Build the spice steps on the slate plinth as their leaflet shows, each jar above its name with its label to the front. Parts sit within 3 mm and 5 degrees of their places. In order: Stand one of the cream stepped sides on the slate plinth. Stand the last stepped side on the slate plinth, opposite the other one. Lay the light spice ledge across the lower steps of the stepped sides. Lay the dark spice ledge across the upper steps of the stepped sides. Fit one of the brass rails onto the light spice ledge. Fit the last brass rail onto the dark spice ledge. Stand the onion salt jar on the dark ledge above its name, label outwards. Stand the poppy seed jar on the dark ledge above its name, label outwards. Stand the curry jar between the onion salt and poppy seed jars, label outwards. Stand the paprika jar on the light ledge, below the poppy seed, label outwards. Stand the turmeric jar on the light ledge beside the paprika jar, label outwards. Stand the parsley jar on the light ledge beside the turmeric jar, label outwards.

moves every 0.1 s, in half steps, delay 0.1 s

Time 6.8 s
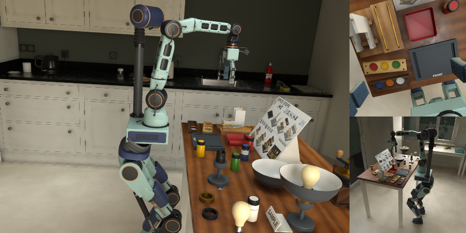C517 R580576677499600500504500400138e496510652

hold
R500494500
R500482500e500482500
R500466500e500464500
R500454500e500456500
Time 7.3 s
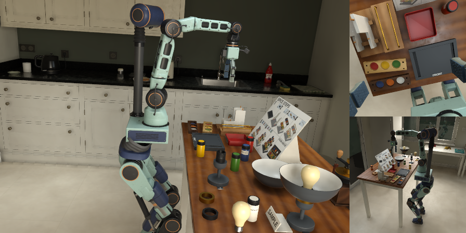C517 R580573677499600500504500400138e496509652

R500450500e500458500
R500452500e500458500
R500456500e500458500
R500460500e500458500
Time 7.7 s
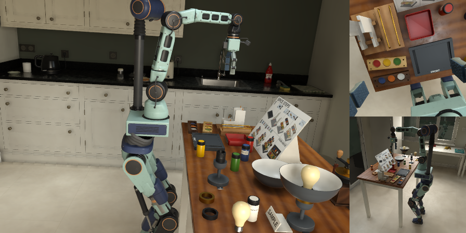C517 R580563677500600500504500400138e496500652

R500460500e500458500
R500468500e500458500
R500482500e500470500
hold
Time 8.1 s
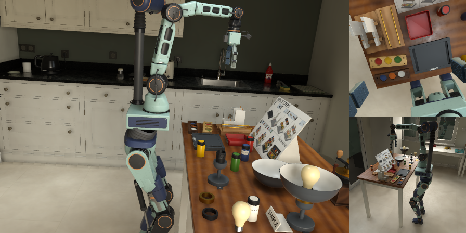C517 R580555677500600500504500400138e496491652

hold
hold
hold
R506512509500500500460
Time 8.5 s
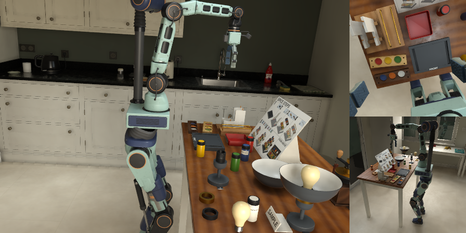C517 R580555677499600500504500400138e496489652

R515530521500500500460
R526552538500500500460
R533570552500502500460
R541586562500502500460
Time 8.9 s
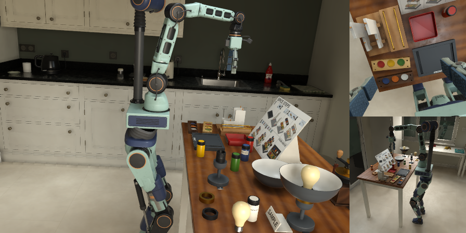C517 R584563683499600500504500400106e500490653

R544594568501502498460
R546596569501500498460
R544594568501500498468
R546594569
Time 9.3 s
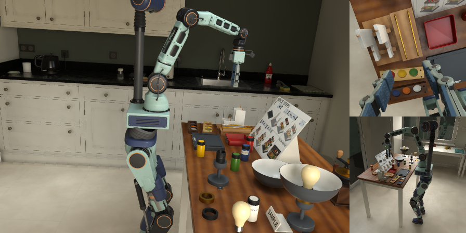C517 R593583697499600499503499400048e516495656

R547594568501502498500
R540584561
R533568549502502497500
R524546534
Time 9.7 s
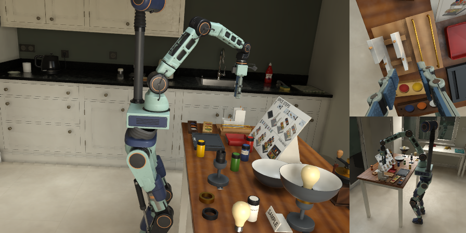C517 R603603710499600499502499400038e533505663

R517530522
R508514510
hold
hold
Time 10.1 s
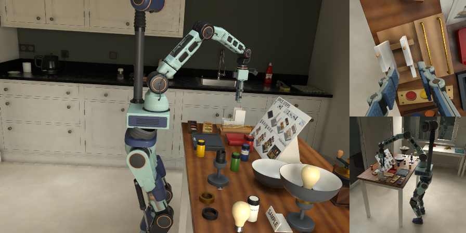C517 R606608715500600500501500400038e538509667

hold
hold
R506518499
R511538498
R514556497501500503500
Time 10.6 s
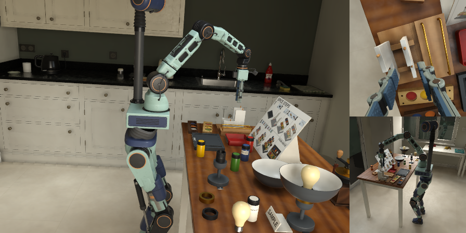C517 R606609714501600500502500400038e538509667

R511564498
R507564497
R502558501
R499544502
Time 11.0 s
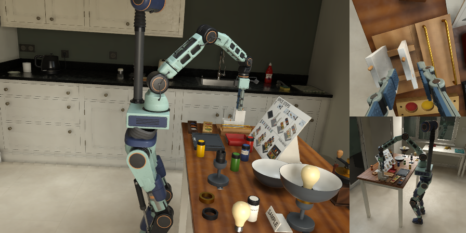C517 R608622714499600500502500400038e544515668

R500530500500498500462
R501514498
hold
hold
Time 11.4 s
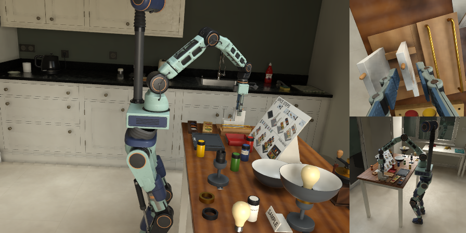C517 R608630714499600500502500400029e546517669

hold
hold
R500496500
R500484500
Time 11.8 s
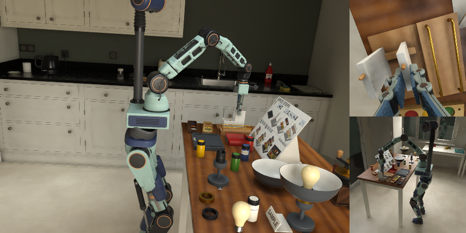C517 R608630714499600500502500400011e546517669

R500468500
R498454499
R496442495
R484428480e470466476
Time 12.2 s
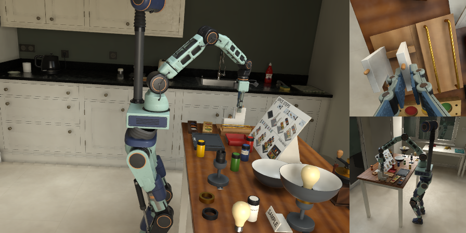C517 R608624714499600500502500400011e544515668

R472418466e455454467
R464428456e449452468
R459450456e450458471
R445474444e439456469
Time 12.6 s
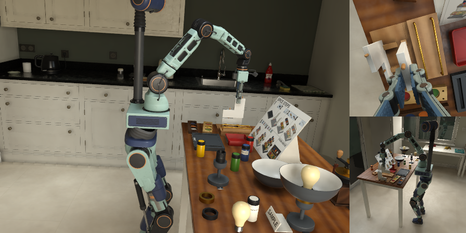C517 R603608707500600501502501400011e535506662

R428492431497500501500e429454467
R413498424
R406500424
R412502433
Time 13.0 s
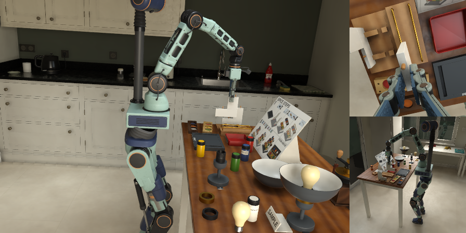C517 R588605694500600500502500400011e519496655

R423508442
R429532448499500502500
R433554453
R436562455
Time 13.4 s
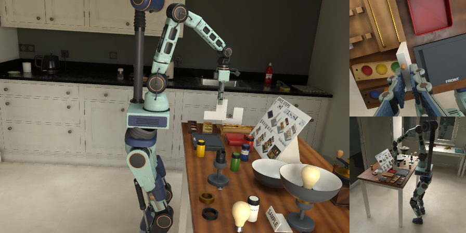C517 R570608681500600500502500400011e502490653

R445554460
R459538472
R471526482
R486512491
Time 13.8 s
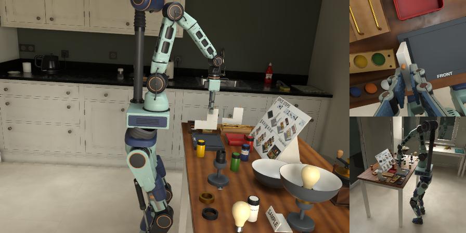C517 R558619672500600500502500400011e497489652

hold
hold
hold
R509508501
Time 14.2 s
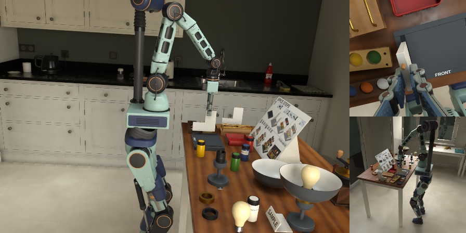C517 R556621671500600500502500400011e497489652

R516516501
R519518500
R513514501
R509512501
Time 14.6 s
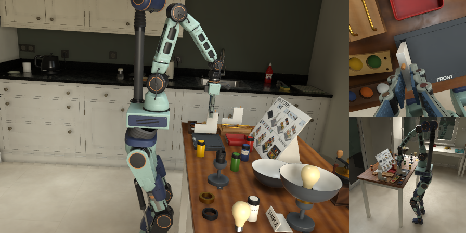C517 R559624671499600500502500400011e502490652

R504512500
R502516501500502500500
R500520500
R500520500
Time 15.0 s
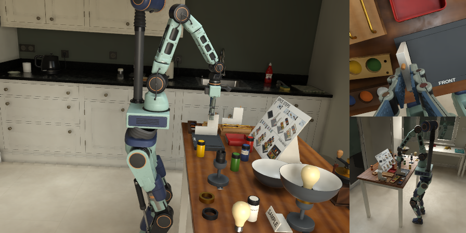C517 R560627672500600500501500400011e506491652

R500516500
R500508500
hold
hold
R498506499500500500517
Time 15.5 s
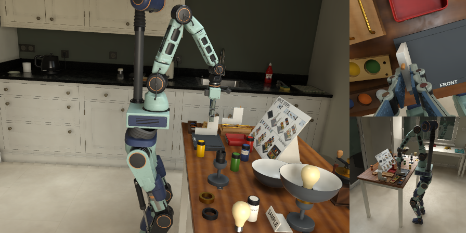C517 R560629671500600500501500400010e509492652

hold
hold
hold
hold
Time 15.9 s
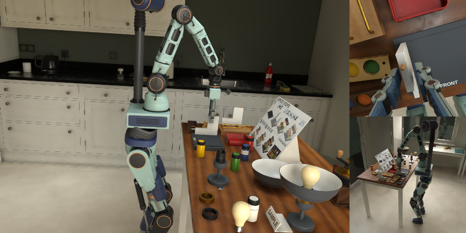C517 R560630671500600500501500400028e509492651

hold
R500492500
R500478500
R500462500
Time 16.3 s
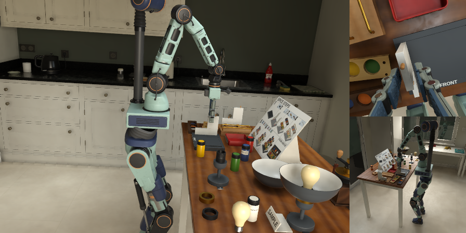C517 R560629671500600500501500400028e508492652

R500452500
R503442502499500502510
R506436506
R514446519
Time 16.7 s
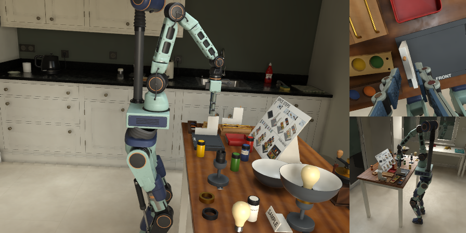C517 R560618672499600500501500400031e500489652

R531472536500500504500
R553492559500500507500
R568502576500500507500
R574502589500500507500
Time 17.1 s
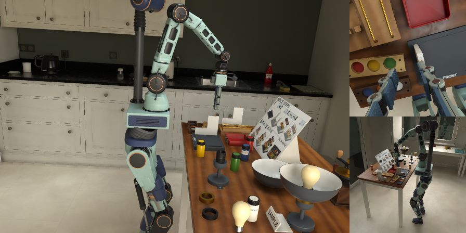C517 R569612681496600500501500400038e504490653

R575500595501500510500
R577502596501500510500
R576502597502500508500
R575502599502500508500
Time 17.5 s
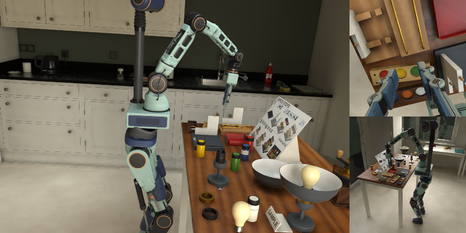C517 R586612701488599499501499400038e526500658

R571502597502500508500
R567502589501500506500
R557500578501500506500
R541500559502500504500
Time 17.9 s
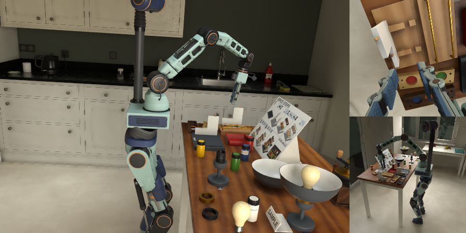C517 R601613721481598499502499400038e545516670

R528500541502500501500
R517498522502502501500
R508498510
hold
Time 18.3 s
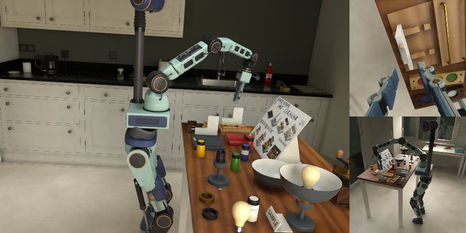C517 R606613729479598499501500400038e552527678

hold
hold
R507512500500498500500
R513528501
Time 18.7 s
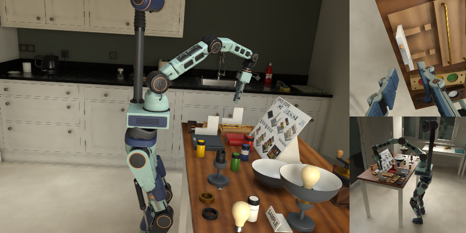C517 R606613729479598500501500400038e552527678

R513542501
R509550501
R504550500e514522497
R502546501
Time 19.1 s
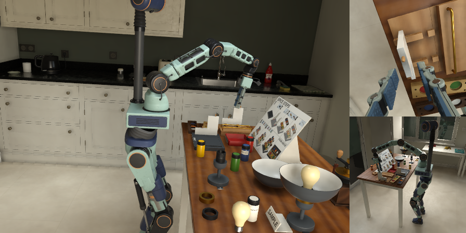C517 R609622729479598499502500400038e555532679

R500536500
R500526500500500500462
R500512500
R500504500
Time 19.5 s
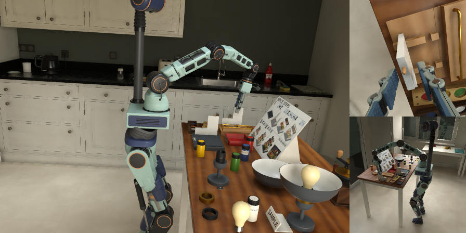C517 R609629729478598499502500400035e557535679

hold
hold
hold
R500498500
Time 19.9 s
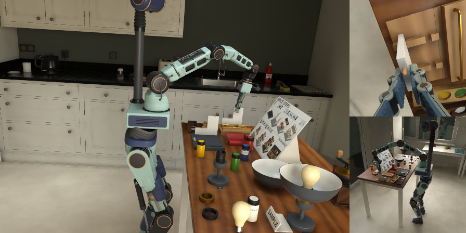C517 R609630729479598499502500400011e557535679

R500484500
R500468500
R499454497
R496444491
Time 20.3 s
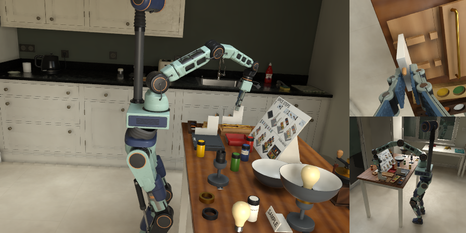C517 R609625729479598499502500400011e556534679

R494432468
R488424440
R484422417
R475430404
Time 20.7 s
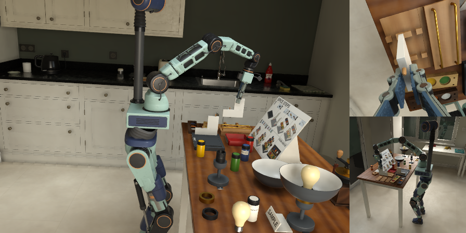C517 R607610720479598500502500400011e552525673

R470440394
R466448389
R463452387
R459454389
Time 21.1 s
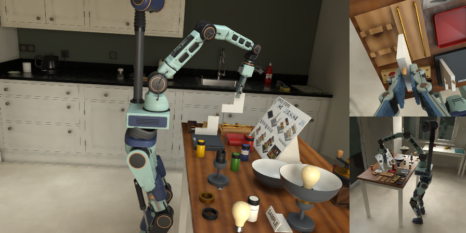C517 R600598697479598500502501400011e540510660

R455456391
R454460393
R457484404
R457510411
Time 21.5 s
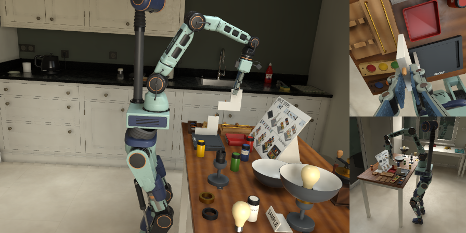C517 R590589674479598500501501400011e525499650

R452536411
R447552408
R444560405498500499500
R443562410
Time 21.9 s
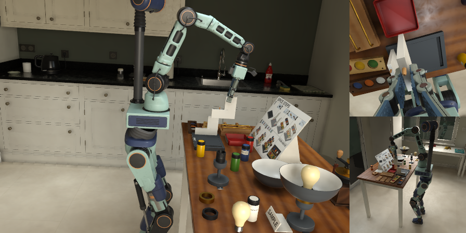C517 R579598655479598501501501400011e515494646

R444572417
R448580425
R456576439
R464564452
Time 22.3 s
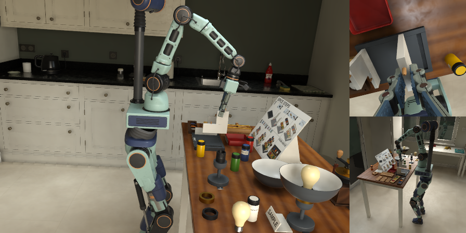C517 R566614638479598500501501400011e510493643

R474548467
R485530479e508504484
R492516490
hold
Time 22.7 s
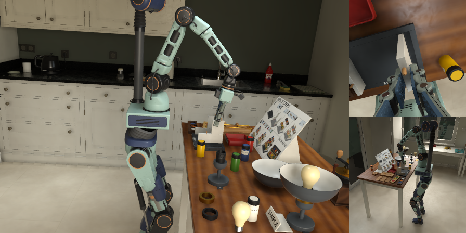C517 R561623631479598500501500400011e513494639

R500498500
hold
hold
hold
R500504493
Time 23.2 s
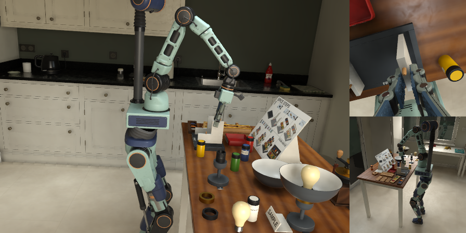C517 R561623631479598500501500400011e513494638

R500508486
R500510486
R500508488
R500506493
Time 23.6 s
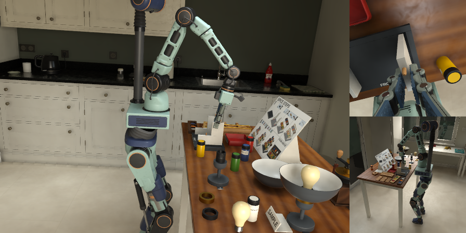C517 R561625629479598500501500400011e514495637

R500506496
R500514500
R500520500
R500520500
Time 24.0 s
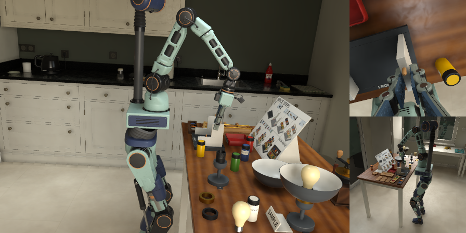C517 R561627628479598500501500400011e515495637

R500516500
hold
hold
R498508499500500500517
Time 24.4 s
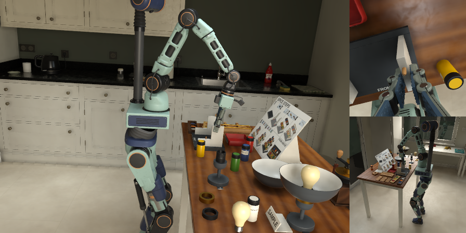C517 R561629628479598500501500400010e517496636

hold
hold
R500502500
hold
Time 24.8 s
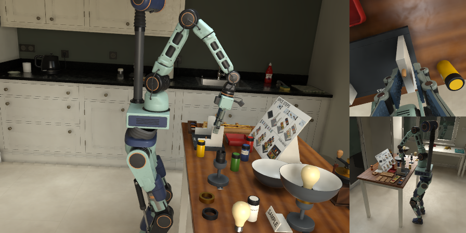C517 R561631628479598500501500400027e518497636

hold
R500496500
R500484500
R500468500
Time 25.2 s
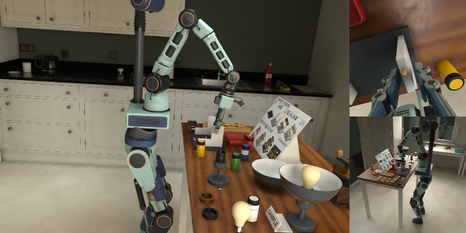C517 R561630628479598500501500400028e518496636

R500452500
R501440503500500500540
R503436514500494500540
R505440529499484497540
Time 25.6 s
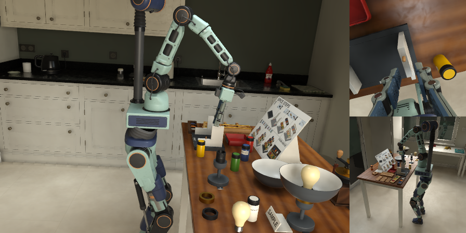C517 R561619628480598499502500400032e511493639

R510462556500470496540
R512484578500458496534
R515498604502446494500
R515500618504438493500
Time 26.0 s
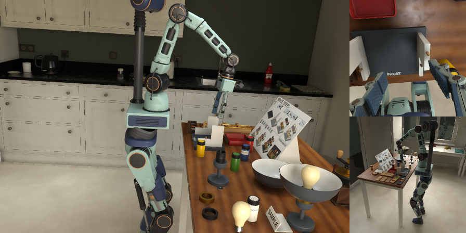C517 R564612642484599495527499404083e504491644

R509500621505434492500
R505502619507436493500
R498502608507444493500
R496504592508452495500
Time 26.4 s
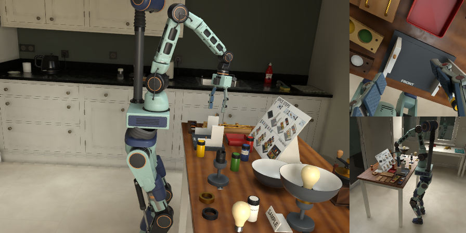C517 R566612668493599492569499427083e504490649

R494514574507460497500
R495532561507466497500
R491560558507468497500
R490584565506466499500
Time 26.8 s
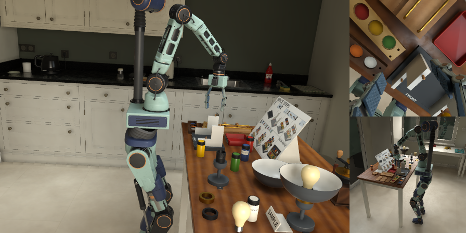C517 R565617683498600494587499451083e507491652

R488594571506464499500
R487596570507464497500
R486584560507468497500e571540526
R486568548506474499500
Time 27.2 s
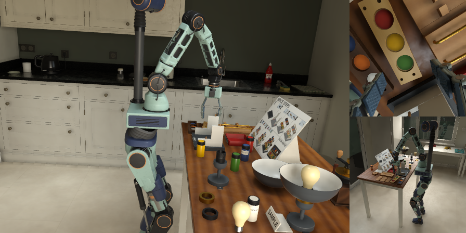C517 R562637698500600497597500476083e524498656

R492546535506482499500
R493530522503490499500
R497514508
R501504503501498498500
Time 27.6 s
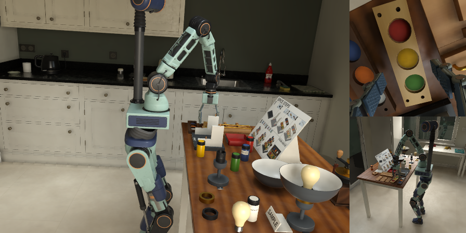C517 R560646704500600499599500487083e533504661

hold
hold
R499518497
R500536496499500502500
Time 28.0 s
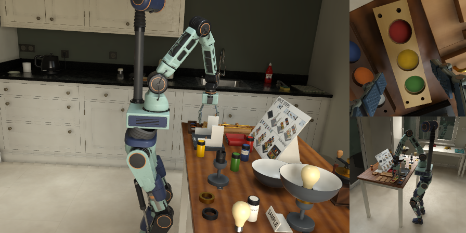C517 R561647705501600500599499488083e533505662

R501538498
R501530498
R500518500
R500506500
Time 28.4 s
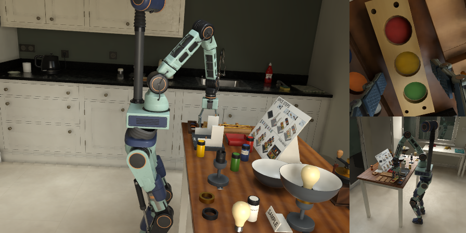C517 R561654704500600499599500488083e538509665

hold
R500498500500500500464
hold
R500500500
hold
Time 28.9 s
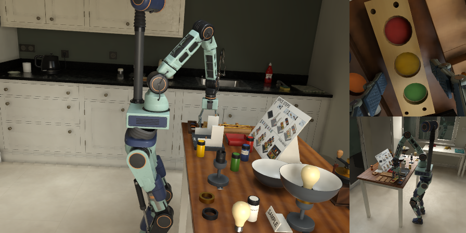C517 R561654704500600499599500488077e538509665

hold
hold
hold
hold
